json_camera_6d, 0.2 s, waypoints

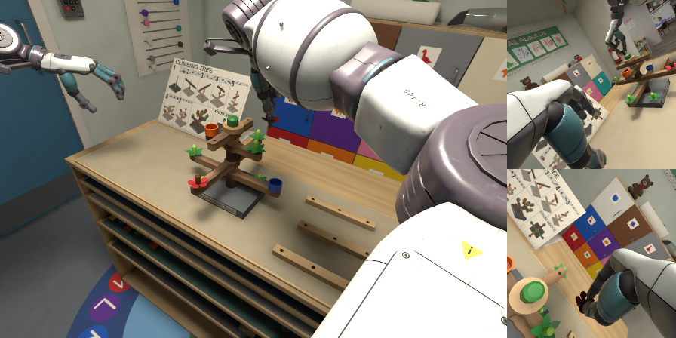R 48 -159 687, 18 84 52, 28 -55 79, 0, tips 21 42 153, 24 69 155, 9 55 79. L -460 -213 790, 33 67 67, -88 47 -2, 74, tips 22 -11 153, 34 -105 155, 9 -105 155. Base. Camera 572, 7 -80 -59
{"right": {"position": [0.048, -0.159, 0.687], "rotation": [-0.943, 0.004, 0.332, 0.276, -0.548, 0.789], "gripper": 0.000, "thumb": [0.021, 0.042, 0.153], "index": [0.024, 0.069, 0.155], "middle": [0.009, 0.055, 0.079]}, "left": {"position": [-0.460, -0.213, 0.790], "rotation": [0.326, 0.580, -0.746, -0.885, 0.466, -0.025], "gripper": 0.074, "thumb": [0.022, -0.011, 0.153], "index": [0.034, -0.105, 0.155], "middle": [0.009, -0.105, 0.155]}, "base": [0.000, 0.000, 0.000]}

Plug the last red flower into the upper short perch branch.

{"right": {"position": [0.015, -0.198, 0.698], "rotation": [-0.956, 0.028, 0.292, 0.226, -0.565, 0.793], "gripper": 0.000, "thumb": [0.023, 0.050, 0.151], "index": [0.026, 0.062, 0.153], "middle": [0.009, 0.055, 0.079]}, "left": {"position": [-0.460, -0.213, 0.790], "rotation": [0.326, 0.580, -0.747, -0.884, 0.467, -0.024], "gripper": 0.074, "thumb": [0.021, -0.011, 0.153], "index": [0.034, -0.105, 0.155], "middle": [0.009, -0.105, 0.155]}, "base": [0.000, 0.000, 0.000]}
